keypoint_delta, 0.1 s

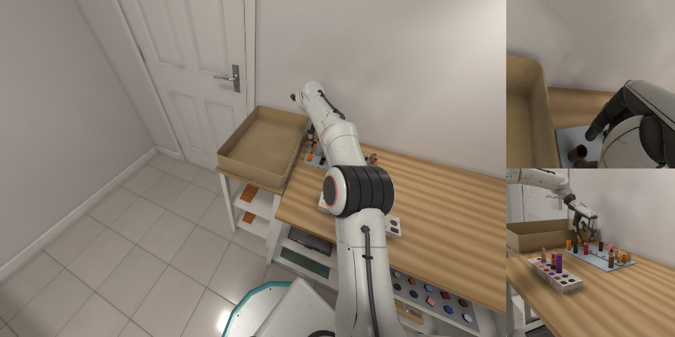R 317 552 676, 0 100 0, 91 0 42, 17, tips 21 40 176, 22 94 178, 9 61 105, -14 57 94, -30 56 84. Base. Camera 611, 0 75 66, 100 0 0

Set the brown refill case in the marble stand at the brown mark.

R500513500504501503496501499t500503500i500496500m500500500r500500500l500500500 B500500500
